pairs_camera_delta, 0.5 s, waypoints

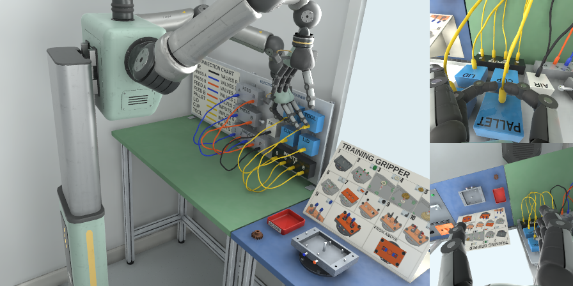R 241 -144 1218, -6 90 42, -48 -40 78, 126, tips 0 -75 145, 23 74 147, 0 74 147, -23 74 147. L 272 -86 1605, 14 89 42, -59 -27 76, 9, tips 0 13 128, 23 -100 132, 0 -13 130, -23 -100 132. Base. Camera 1707, 6 -90 -42

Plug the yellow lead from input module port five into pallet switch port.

R: position x=+0 y=+0 z=+0 rotation rx=-0.1 ry=+0.0 rz=+0.0 thumb thumb_x=+0 thumb_y=+0 thumb_z=+0 index index_x=+0 index_y=+0 index_z=+0 middle middle_x=+0 middle_y=+0 middle_z=+0 | L: position x=-3 y=+2 z=-2 rotation rx=-0.2 ry=+0.1 rz=+0.2 grip=+7 thumb thumb_x=+0 thumb_y=+4 thumb_z=+1 index index_x=+0 index_y=-4 index_z=-4 middle middle_x=+0 middle_y=-3 middle_z=+1 ring ring_x=+0 ring_y=-3 ring_z=-3 | base forward=+1 left=+0 turn_left=+0.0
